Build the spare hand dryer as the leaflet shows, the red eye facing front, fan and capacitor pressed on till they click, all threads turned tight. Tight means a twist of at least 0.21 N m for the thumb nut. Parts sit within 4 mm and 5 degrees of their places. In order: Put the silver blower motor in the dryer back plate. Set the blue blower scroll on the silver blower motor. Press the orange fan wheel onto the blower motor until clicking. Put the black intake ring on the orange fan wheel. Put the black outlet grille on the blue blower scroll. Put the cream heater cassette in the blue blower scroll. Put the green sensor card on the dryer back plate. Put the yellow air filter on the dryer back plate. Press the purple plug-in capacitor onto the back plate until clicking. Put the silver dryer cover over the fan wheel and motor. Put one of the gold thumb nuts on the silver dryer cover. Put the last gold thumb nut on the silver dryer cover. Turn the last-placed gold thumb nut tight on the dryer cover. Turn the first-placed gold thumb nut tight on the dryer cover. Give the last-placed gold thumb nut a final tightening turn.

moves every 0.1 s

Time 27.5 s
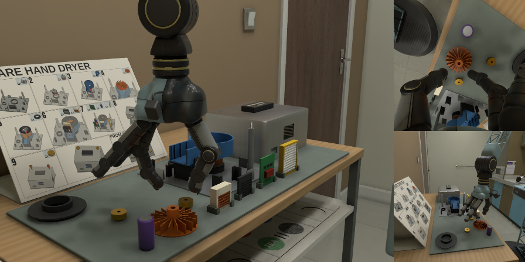C513 R491559414500600500404500528043t500463676i530625657m500529678r470624657e560398398

R499503495t500515496i500497503m500476492r500497502
R499501497t500502500i500499500m500501500r500500499
Rt500501500m500503501r500501499
Rt500499502i500502498m500513504r500503497
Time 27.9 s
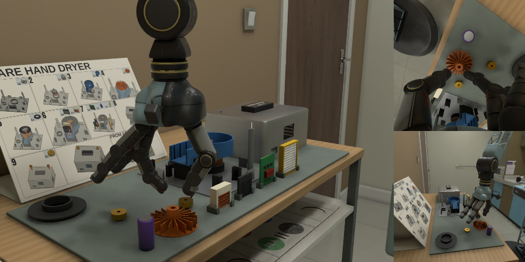C513 R491560412500600500404500526030t500469675i530623658m500522676r470620661e560398398

hold
R500501500r500505496
Rr500505496
hold
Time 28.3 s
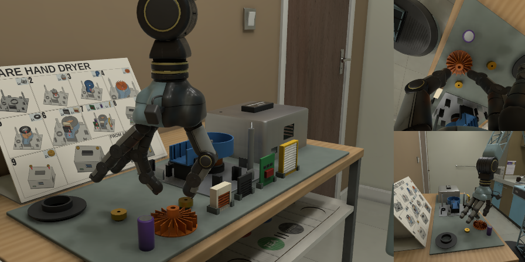C513 R491560412500600500404500526036t500469676i530625656m500528678r470622660e560398398

Rr500503497
hold
R500502500
R500507500
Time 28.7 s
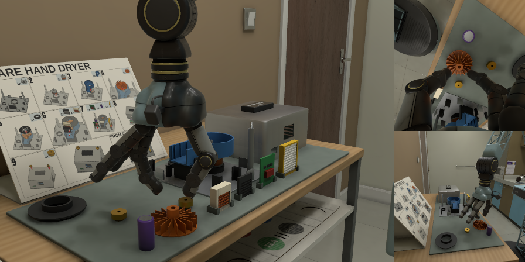C513 R491560412500600500404500527036t500469676i530625657m500528678r470624657e559398398

R501513500
R501520499
R500520499
R500515499
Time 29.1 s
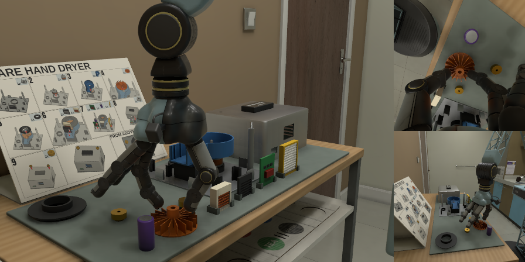C513 R491566412501600500404501527036t500469676i530625657m500528678r470624657e554402400

R500508500
hold
hold
Rt500502500m500499500
Rt500505500m500495500
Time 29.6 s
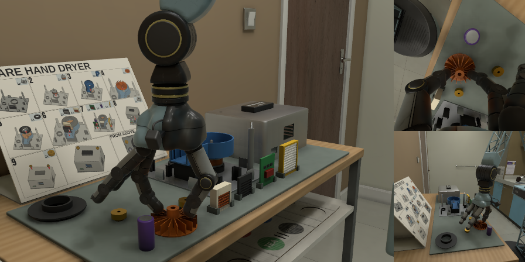C513 R491569412501600500404501527035t500470676i530625657m500528678r470624657e553403401

hold
Rt500505500m500495500
Rt500506500m500495500
Rm500495500
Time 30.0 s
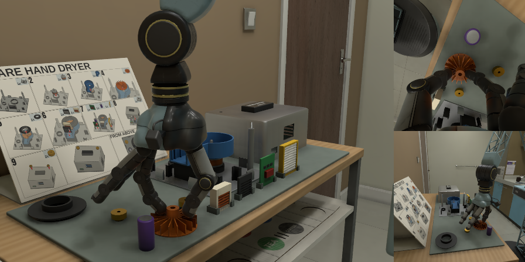C513 R491569412501600500404501527027t500473676i530625657m500523678r470624657e553403401

Rt500506500m500495500
Rt500506500m500501500
Rt500506500m500501500
Rt500507499
Rt500507499
Rt500507499
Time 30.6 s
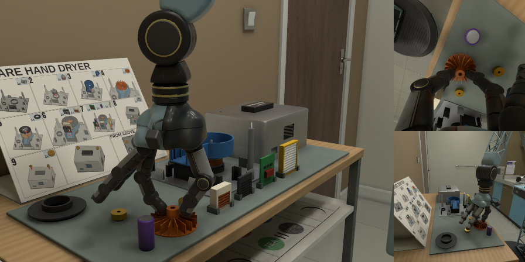C513 R491569412501600500404501527021t500478676i530625657m500522678r470624657e553403401

hold
Rt500501500m500499500
Rt500514494i500496503m500477491r500497503
Rt500528486i500493506m500457477r500493506
Rt500538477i500493506m500446463r500493506
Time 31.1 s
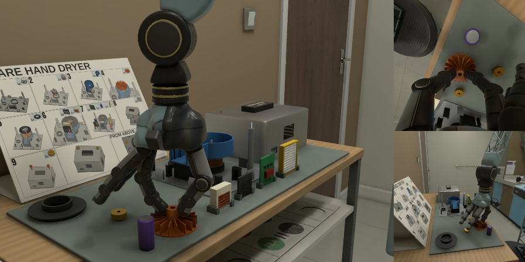C513 R491569412501600500404501527014t500482675i530621659m500519678r470622659e553403401

R500498501i500492506m500448464r500492506
R500492502t500537478i500492506m500448464r500492506
R502483507i500492506r500492506
R504477514t500536479i500492505m500447464r500492505
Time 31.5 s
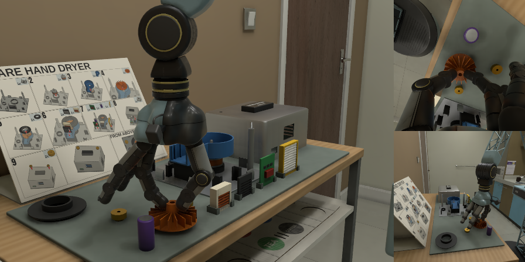C513 R491566413501600500404501527013t500483675i530612667m500519677r470612667e556401400

R504477518i500492505r500492505
R505480519i500492505r500492505
R504482519499500500500i500492505r500492504
R505483521i500492504e516496508
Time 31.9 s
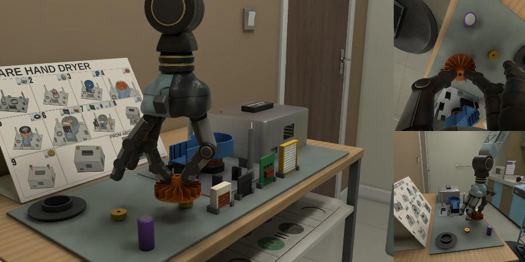C513 R493557421500600500404500526013t500483675i530602673m500519677r470602673e564398401

R507482529
R509481537r500495502
R511480543i500497501
R512482547
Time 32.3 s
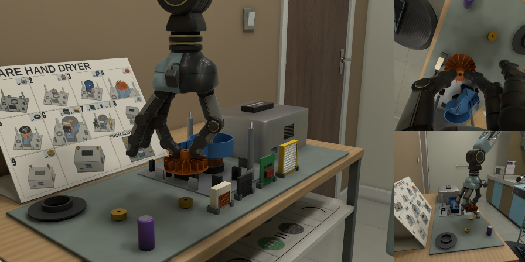C513 R497549435500600499404500526013t500483675i530596676m500519677r470596676e571396405

R512486550
R512492550
R513497551
R513499551
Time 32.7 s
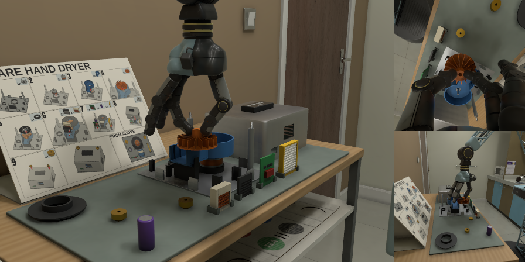C513 R502545457500600499404500526013t500483675i530595676m500519677r470595676e575398412

R513500550
R512500548
R510500541
R508501533
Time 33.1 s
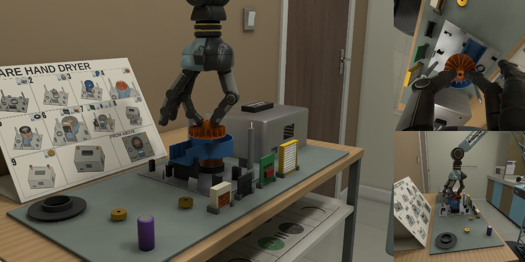C513 R507545475500600498404500526013t500483675i530595676m500519677r470595676e577402421

R506502521
R503503512
R501501505
R501501502
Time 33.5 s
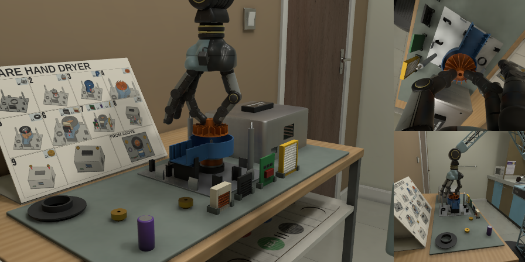C513 R509546483500600499404500526013t500483675i530595676m500519677r470595676e578404424

hold
hold
hold
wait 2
R501502500501500500500
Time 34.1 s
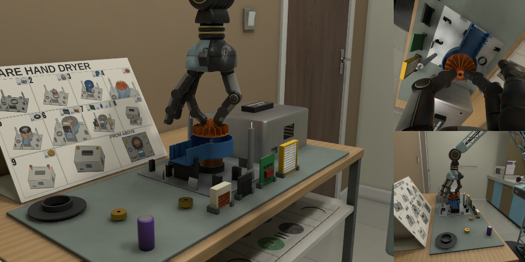C513 R509546484500600499404500526013t500483675i530595676m500519677r470595676e578404424

R501505500
R501508500
R500509500501499501500
R500508500
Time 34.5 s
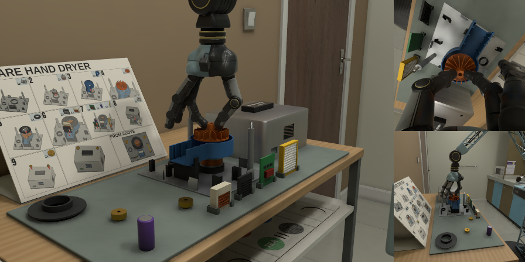C513 R510548484500600500404500526013t500483675i530595676m500519677r470595676e577405425

R500506499500500500500
R500505500
R500504500
hold
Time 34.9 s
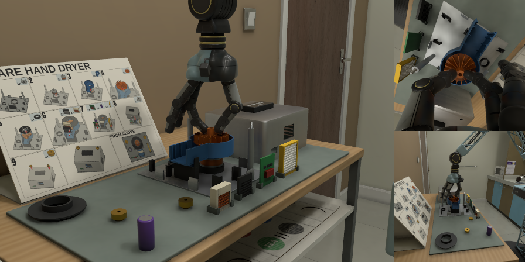C513 R510551484500600500403500526013t500483675i530595676m500519677r470595676e576406426

hold
R500500500
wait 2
R500503500
R500507500
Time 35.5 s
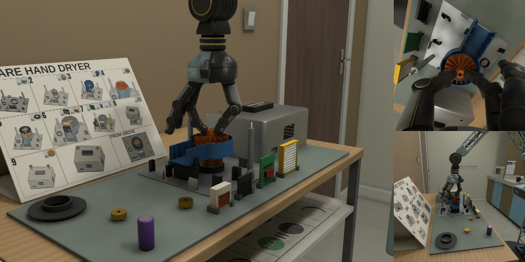C513 R510552483500600500403499526013t500483675i530595676m500519677r470595676e576406426

R500510500
R500511500
R500511500
R500510500
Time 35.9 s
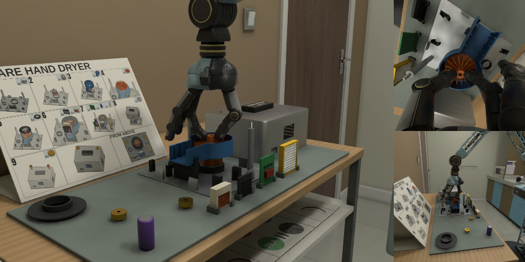C513 R510556483500600500403500526013t500483674i530595676m500519677r470595676e575408428

R500511500
R500513500
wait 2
R500509500
R500505500
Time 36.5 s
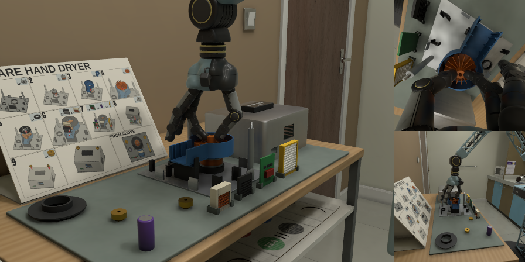C513 R510556483500600500403500526013t500483674i530595676m500519677r470595676e574408428

R500502500
R500499500
R500498500
R500497500
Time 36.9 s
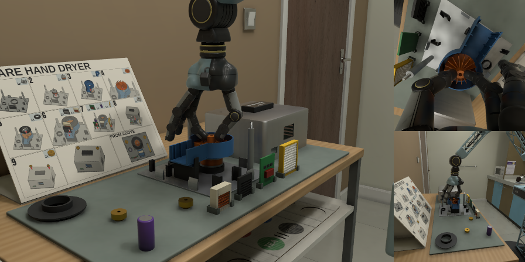C513 R510556483500600500403500526013t500483674i530595676m500519677r470595676e575408428

hold
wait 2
Rt500519491m500470486
Rt500501500m500499500
Rt500499500m500500501
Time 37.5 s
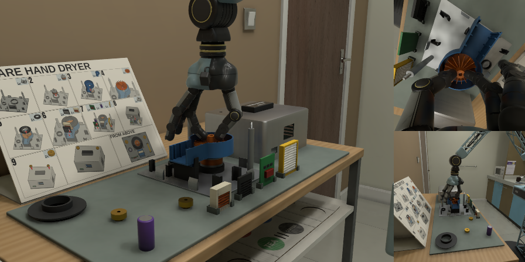C513 R510556483500600500403499526015t500482675i530595676m500520678r470595676e575407428

R500499500m500500499
Rt500500499m500499499
Rt500500499m500500499
Rt500496499i500502499m500504499r500502499
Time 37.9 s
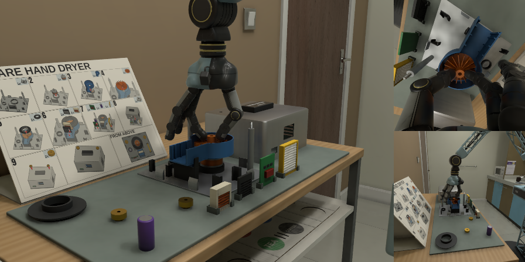C513 R510555483500600500403499526019t500480675i530595676m500522678r470595676e575407428

Rt500493500i500515492m500506500r500515492
Rt500492500i500517491m500504500r500517491
Rt500495501i500516490m500501501r500516490
R500498500i500515489r500515489
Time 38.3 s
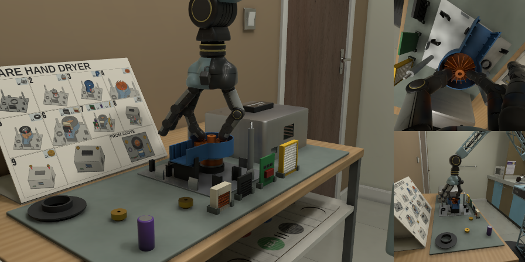C513 R510555483500600500403499526030t500473675i530612666m500526678r470613666e575407428

R500496500i500513490r500513490
R500492500
R500488500i500505496r500505496
R500487500
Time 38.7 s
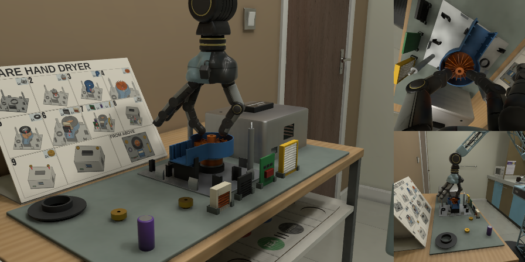C513 R509551484499600500403499526030t500472676i530624658m500525678r470624657e576406426

R500489500
R500494500
R500498500
hold
hold
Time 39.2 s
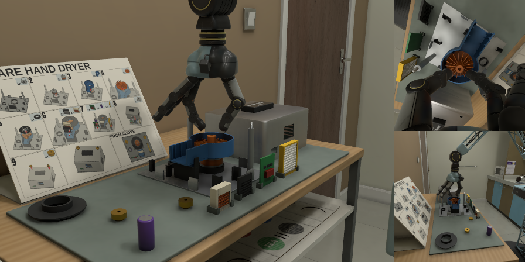C513 R509549483500600500403499526030t500472676i530624657m500525678r470625657e577405425

R497499497500499500500t500497500m500504500e502500502
R493498494t500493500m500507500
R486497489500497500500t500490500m500510500
R480497485500496500500t500488500m500511500
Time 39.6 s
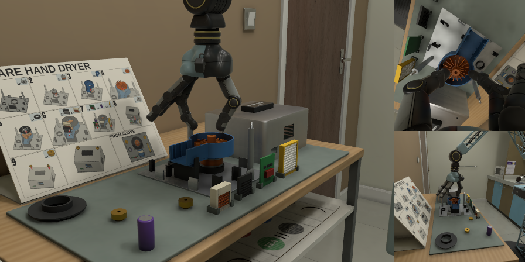C513 R505548480499600500403499523045t500465676i530624657m500533678r470625657e576405425

R480498485500496500500t500488500m500512500
R481499486500496500500t500489500m500511500
R479500484500496500500m500507500
R475501480500495500500
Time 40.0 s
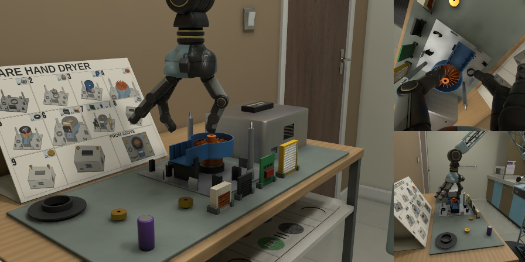C513 R496548473500600500401500517068t500454676i530624657m500545678r470625657e572405423

R468503475500493500500
R463504472500492500500
R459505469500492500500
R459505468500492500500
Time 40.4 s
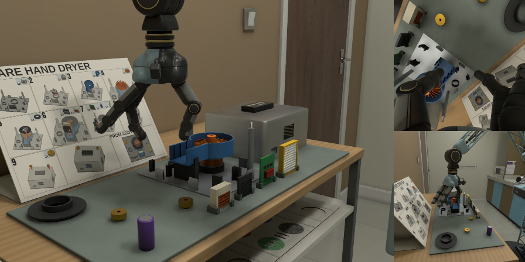C513 R480550461500600500400500505069t500453676i530624657m500545678r470625657e563408422

R459506468500492500500
R459508469500492500500
R459510468500491500500
R459510469500491501500
